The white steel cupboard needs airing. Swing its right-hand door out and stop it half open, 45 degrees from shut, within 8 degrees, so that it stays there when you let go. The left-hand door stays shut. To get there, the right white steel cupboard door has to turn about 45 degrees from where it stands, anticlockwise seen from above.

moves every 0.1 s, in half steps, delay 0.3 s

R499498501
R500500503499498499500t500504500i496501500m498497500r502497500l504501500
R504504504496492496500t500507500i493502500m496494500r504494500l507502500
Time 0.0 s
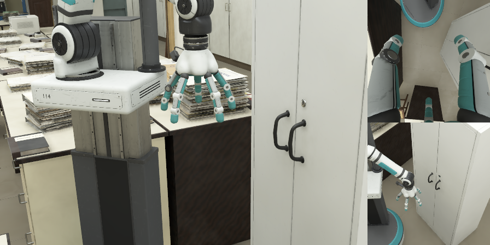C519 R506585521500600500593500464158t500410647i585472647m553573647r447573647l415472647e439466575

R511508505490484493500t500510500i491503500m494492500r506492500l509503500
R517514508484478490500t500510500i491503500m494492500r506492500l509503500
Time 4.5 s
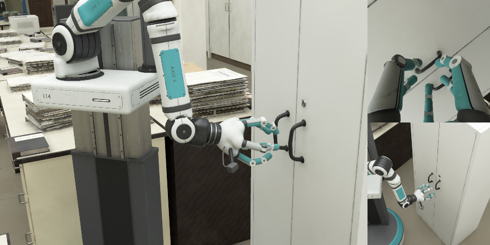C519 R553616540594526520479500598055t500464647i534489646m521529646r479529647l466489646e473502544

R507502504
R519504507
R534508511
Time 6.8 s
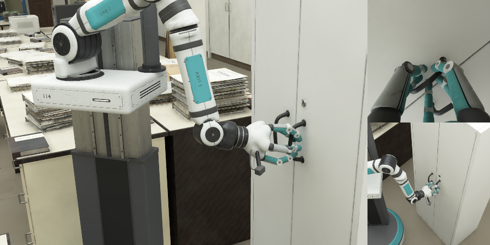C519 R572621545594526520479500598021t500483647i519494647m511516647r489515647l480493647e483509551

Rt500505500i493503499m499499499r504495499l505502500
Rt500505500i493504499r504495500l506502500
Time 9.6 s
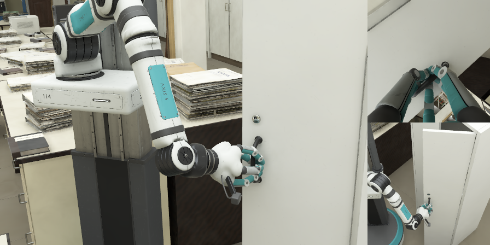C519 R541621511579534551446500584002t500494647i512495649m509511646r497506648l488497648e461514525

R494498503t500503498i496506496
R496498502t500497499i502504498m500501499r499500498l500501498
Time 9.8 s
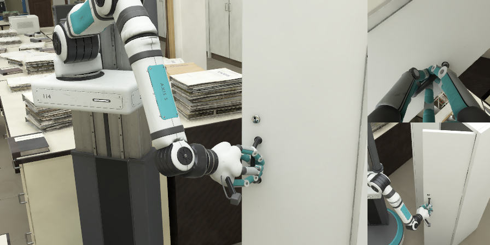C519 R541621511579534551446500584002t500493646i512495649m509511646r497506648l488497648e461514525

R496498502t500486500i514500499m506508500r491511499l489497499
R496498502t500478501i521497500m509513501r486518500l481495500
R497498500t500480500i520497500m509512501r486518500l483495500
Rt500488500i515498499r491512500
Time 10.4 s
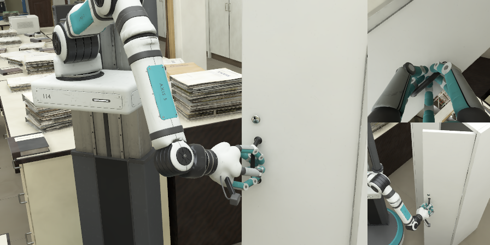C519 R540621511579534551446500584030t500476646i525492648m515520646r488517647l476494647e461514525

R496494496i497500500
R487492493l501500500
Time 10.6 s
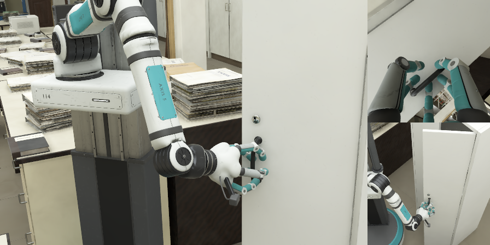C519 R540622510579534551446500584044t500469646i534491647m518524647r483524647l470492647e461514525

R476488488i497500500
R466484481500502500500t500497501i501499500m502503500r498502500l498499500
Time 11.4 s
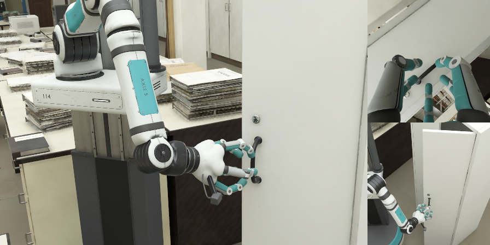C519 R528616502583534543454500589060t500461647i537489647m522530647r478531647l463489647e450507523

R469484484500512500500t500489500i511496500m507509500r493510500l489496500
R481490491500508500500t500489500i511496500m507509500r493510500l489496500
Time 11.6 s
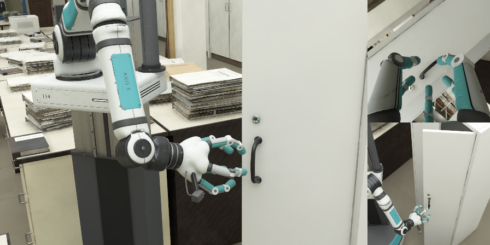C519 R521613497587534535462500593074t500455647i543486647m526536647r474536647l457486647e445503523

R491494497t500489500i511497500m507510500r493510500l489496500
Rt500489500i511497500m507510500r493509500l489496500
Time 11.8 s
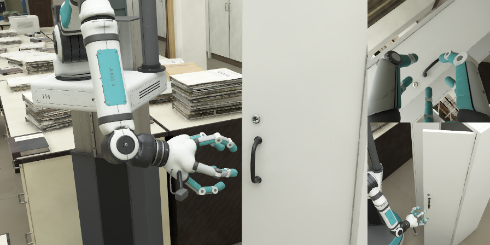C519 R517611494589534530468500595087t500447647i549484647m530542647r470542647l451484647e442501524

Rt500489500i511497500m507510500r493509500l489497500
Rt500489499i511496499m507509499r493509499l489497499
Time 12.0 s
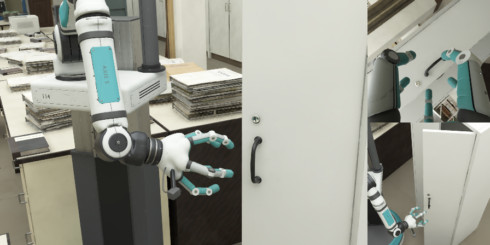C519 R515610493590534528471500596102t500440647i556482647m535547647r465548647l444482647e441500524

Rt500489499i511496499m507509499r493509499l489497499
Rt500490500i511496499m507509499r493510499l489496499
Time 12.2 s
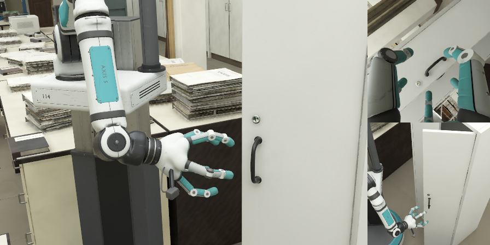C519 R515610493590534528471500596116t500433647i562480647m539554647r461553647l437479647e441500524

R499498504t500491501i511496500m507509500r493510500l489496500
Rt500489500i511497500m506509500r494509500l489496500
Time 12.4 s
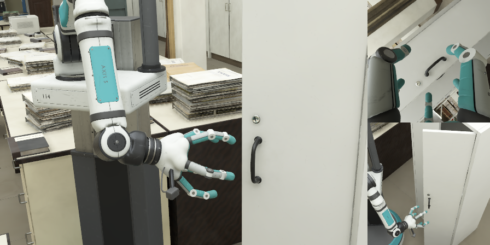C519 R515610493590534528471500596130t500426646i569478647m543559647r457559647l431478647e441500524

R499498504t500494500i507498500r496506500
R499498504t500495500m502503500
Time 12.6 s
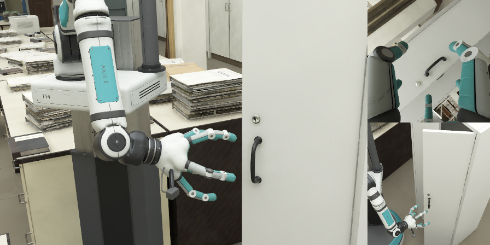C519 R515610493590534528471500596145t500419646i576475647m548565646r452565646l424475647e441500524

hold
Rt500499500
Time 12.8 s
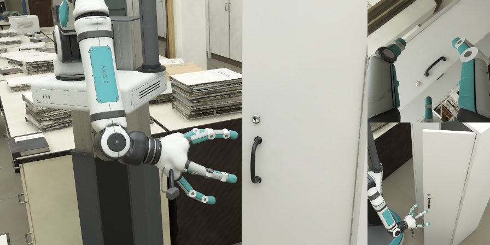C519 R515610493590534528471500596158t500412647i584473646m552571646r448571646l416473647e441500524

hold
hold
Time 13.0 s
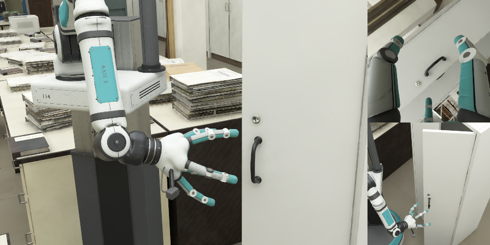C519 R515610493590534528471500596158t500410647i585472646m553573646r447573646l414472647e441500524

hold
hold
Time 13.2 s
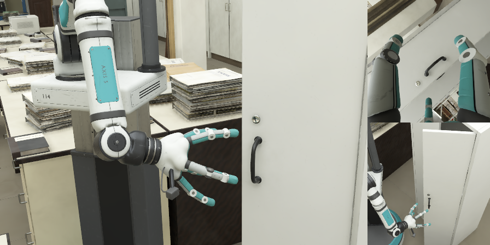C519 R515610493590534528471500596158t500410647i585472646m553573646r447573646l414472647e441500524

hold
hold
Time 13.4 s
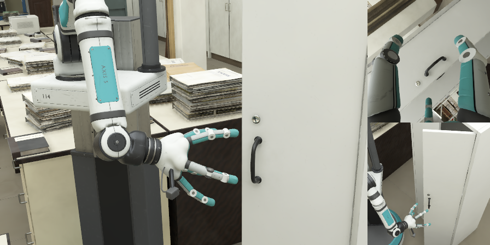C519 R515610493590534528471500596158t500410647i585472646m553573646r447573646l414472647e441500524

hold
hold
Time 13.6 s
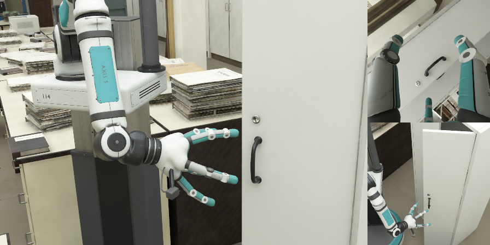C519 R515610493590534528471500596158t500410647i585472646m553573646r447573646l414472647e441500524

hold
hold
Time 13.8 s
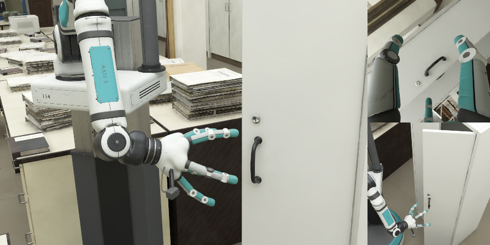C519 R515610493590534528471500596158t500410647i585472646m553573646r447573646l414472647e441500524

done
